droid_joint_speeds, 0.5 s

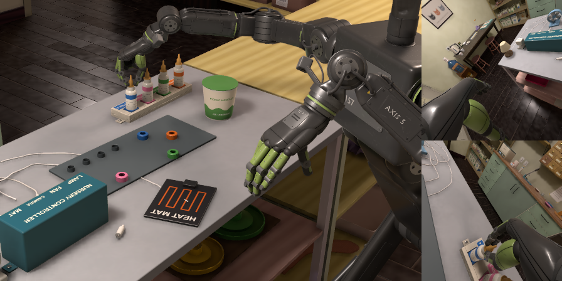R joints -7 77 16 80 66 -59 18, 437 -654 973, 4 1 -100, 88 -48 3, 10, tips 15 34 124, 23 57 125, 7 60 125, -10 43 56, -22 42 51. L joints 92 58 -57 110 74 -98 46, 483 267 1185, 0 0 -100, -100 0 0, 96, tips 15 12 123, 21 -106 124, 4 -106 125, -13 -107 122, -28 -104 102. Torso joints 449. Base. Camera 1068 1164 1840, -39 -78 -48, -90 43 4

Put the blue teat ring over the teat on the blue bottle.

[0.10, 0.13, -0.08, 0.02, 0.07, -0.11, 0.03, 0.55, 0.000, -0.026, 0.000, 0.000, 0.035, 0.000, 0.000, 0.026, 0.000, 0.001, -0.005, 0.014, 0.001, -0.005, 0.014, 0.00, 0.00, 0.00, 0.00, 0.00, 0.00, 0.00, 0.00, 0.000, 0.000, 0.000, 0.000, 0.000, 0.000, 0.000, 0.000, 0.000, 0.000, 0.000, 0.000, 0.000, 0.000, 0.000, 0.000, 0.000, 0.000, 0.000]
